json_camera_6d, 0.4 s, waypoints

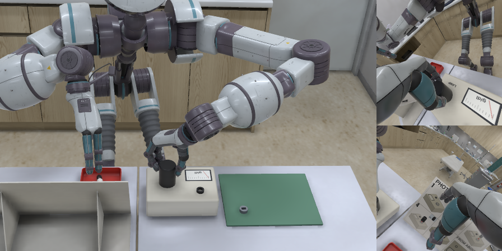R -267 71 1519, -5 81 58, 25 57 -78, 119, tips 21 -14 152, 30 130 154, 6 130 155. L -61 125 1664, -6 82 57, 87 32 -37, 44, tips 20 -24 153, 30 -89 155, 5 -89 154. Camera 1935, 5 -81 -58
{"right": {"position": [-0.267, 0.071, 1.519], "rotation": [0.968, -0.106, 0.229, 0.248, 0.571, -0.783], "gripper": 0.119, "thumb": [0.021, -0.014, 0.152], "index": [0.030, 0.130, 0.154], "middle": [0.006, 0.130, 0.155]}, "left": {"position": [-0.061, 0.125, 1.664], "rotation": [0.481, -0.482, 0.732, 0.875, 0.317, -0.367], "gripper": 0.044, "thumb": [0.020, -0.024, 0.153], "index": [0.030, -0.089, 0.155], "middle": [0.005, -0.089, 0.154]}}

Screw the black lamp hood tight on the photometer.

{"right": {"position": [-0.267, 0.070, 1.519], "rotation": [0.968, -0.108, 0.228, 0.248, 0.571, -0.783], "gripper": 0.119, "thumb": [0.021, -0.014, 0.152], "index": [0.030, 0.130, 0.154], "middle": [0.006, 0.130, 0.155]}, "left": {"position": [-0.059, 0.126, 1.664], "rotation": [0.987, -0.054, 0.154, 0.156, 0.581, -0.799], "gripper": 0.030, "thumb": [0.024, -0.042, 0.150], "index": [0.030, -0.074, 0.152], "middle": [0.006, -0.082, 0.152]}}
